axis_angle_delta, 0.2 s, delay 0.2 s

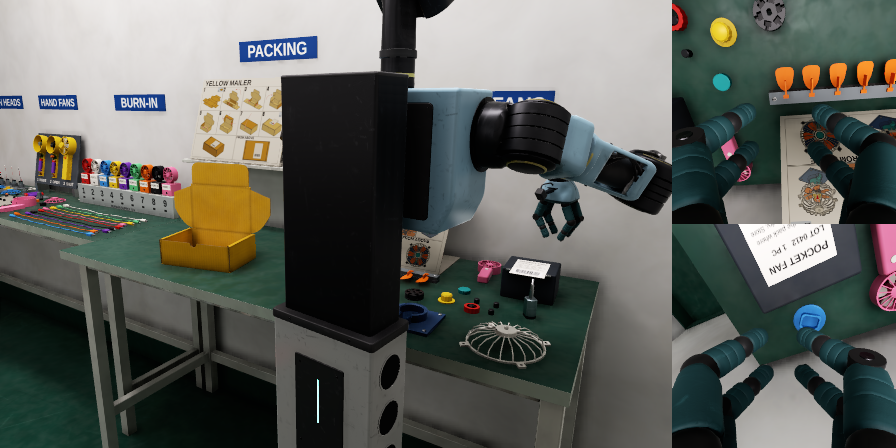R 548 -172 148, 10 -3 -99, 25 97 0, 22, tips 19 -20 132, 19 18 132, -19 17 132, -19 -17 132. L 378 93 157, 0 0 -100, -4 100 0, 44, tips 19 30 131, 19 -30 132, -19 -30 131, -19 29 131. Base. Camera -709 -475 455, 76 61 -24, 63 -78 0

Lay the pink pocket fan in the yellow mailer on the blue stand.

right position: 4.2 2.2 -1.1; rotation: -0.02 -0.32 -0.95 4.9; gripper: 4.3; thumb: 0.0 -0.9 -0.1; index: 0.0 1.1 -0.1; middle: 0.0 1.3 -0.1; ring: 0.0 -1.2 -0.1
left position: 0.0 -0.1 0.0; rotation: -0.92 0.39 -0.09 0.1; gripper: 4.4; thumb: 0.0 0.0 0.0; index: 0.0 0.0 0.0; middle: 0.0 0.0 0.0; ring: 0.0 0.0 0.0
base: 0.0 0.0 0.0
